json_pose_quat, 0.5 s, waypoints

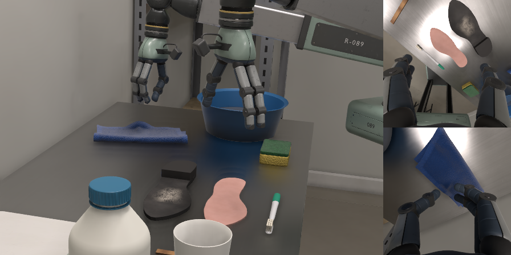R 587 -546 103, 12 5 -99, 92 37 13, 26, tips 0 -22 145, 12 21 147, -12 21 146. L 659 -104 190, 0 0 -100, 0 -100 0, 126, tips 0 75 145, 12 -74 147, -12 -74 147. Camera 1251 701 462, -51 -81 -30, -85 52 4
{"right": {"position": [0.587, -0.546, 0.103], "rotation": [0.035, 0.557, 0.828, 0.053], "gripper": 0.026, "thumb": [0.000, -0.022, 0.145], "index": [0.012, 0.021, 0.147], "middle": [-0.012, 0.021, 0.146]}, "left": {"position": [0.659, -0.104, 0.190], "rotation": [0.000, -1.000, 0.001, 0.000], "gripper": 0.126, "thumb": [0.000, 0.075, 0.145], "index": [0.012, -0.074, 0.147], "middle": [-0.012, -0.074, 0.147]}}

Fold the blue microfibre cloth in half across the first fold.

{"right": {"position": [0.566, -0.521, 0.132], "rotation": [0.009, 0.834, 0.551, 0.005]}}
